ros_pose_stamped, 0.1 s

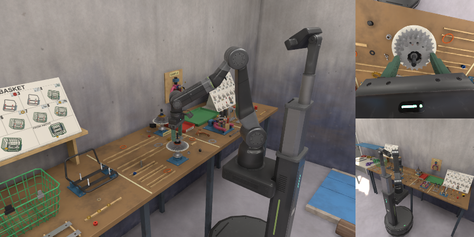R 401 243 156, -1 0 -100, -26 97 0, 70. Base. Camera -481 1251 812, 61 -70 -38, -76 -65 -1
pose: {position: {x: 0.4010, y: 0.2429, z: 0.1565}, orientation: {x: 0.130, y: -0.992, z: 0.001, w: 0.004}}
gripper: {position: 0.0700}
base: {forward: 0.0000, left: 0.0000, turn_left: 0.000}

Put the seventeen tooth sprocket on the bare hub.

pose: {position: {x: 0.4011, y: 0.2427, z: 0.1556}, orientation: {x: 0.130, y: -0.992, z: 0.001, w: 0.003}}
gripper: {position: 0.0595}
base: {forward: 0.0000, left: 0.0001, turn_left: 0.000}
